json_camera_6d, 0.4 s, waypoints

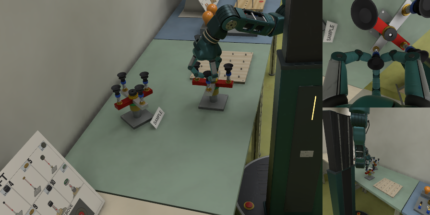R 172 -107 1336, 12 80 59, 96 5 -26, 23, tips 0 -21 136, 17 10 136, -16 9 136. Base. Camera 877, -12 -80 -59
{"arm": {"position": [0.172, -0.107, 1.336], "rotation": [0.236, -0.597, 0.767, 0.964, 0.047, -0.260], "gripper": 0.023, "thumb": [0.000, -0.021, 0.136], "index": [0.017, 0.010, 0.136], "middle": [-0.016, 0.009, 0.136]}, "base": [0.000, 0.000, 0.000]}

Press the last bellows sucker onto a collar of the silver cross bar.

{"arm": {"position": [0.174, -0.098, 1.343], "rotation": [0.236, -0.597, 0.767, 0.965, 0.048, -0.259], "gripper": 0.006, "thumb": [0.000, -0.012, 0.131], "index": [0.004, 0.001, 0.127], "middle": [-0.003, 0.000, 0.127]}, "base": [0.000, 0.000, -0.001]}
